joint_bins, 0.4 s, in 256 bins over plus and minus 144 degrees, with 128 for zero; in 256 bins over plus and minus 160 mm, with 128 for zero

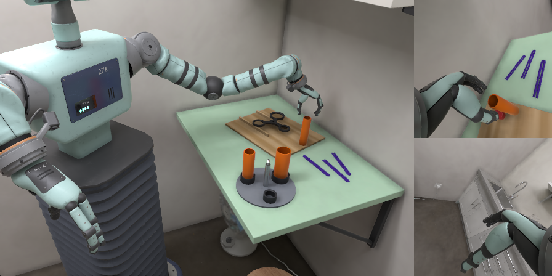R joints 49 94 -23 120 109 -91 71, 444 -342 358, 0 0 -100, 100 0 0, 81, tips 13 -10 103, 18 89 104, 3 90 105. L joints 31 43 24 71 51 -94 35, 521 597 153, -1 -1 -100, -86 -51 1, 50, tips 12 -8 105, 20 -70 106, 5 -71 106. Torso joints 309. Base. Camera 790 -504 721, -47 70 -54, 84 55 -1

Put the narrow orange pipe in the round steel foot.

128 128 128 128 128 128 128 255 128 128 128 128 128 128 128 128 128 128 128 128 128 127 129 128 156 128 126 128 128 129 128 128 129 128 128 128 128 128
